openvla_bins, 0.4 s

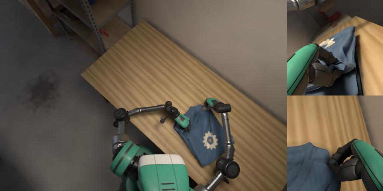R 441 93 1190, 4 54 84, -6 -84 54, 0, tips 17 47 121, 23 57 126, 5 56 124, -13 51 122, -28 53 109. L 284 240 1201, 28 60 74, -72 -38 58, 1, tips 17 -43 123, 23 -59 126, 5 -60 126, -13 -54 122, -28 -54 109. Base. Camera 2077, 0 -31 -95

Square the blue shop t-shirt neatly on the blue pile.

125 124 151 116 134 132 0 128 128 128 128 128 128 128 128 128 128 128 128 128 128 128 128 128 128 128 128 128 0 128 128 128 128 128 128 128 128 128 128 128 128 128 128 128 128 128 128
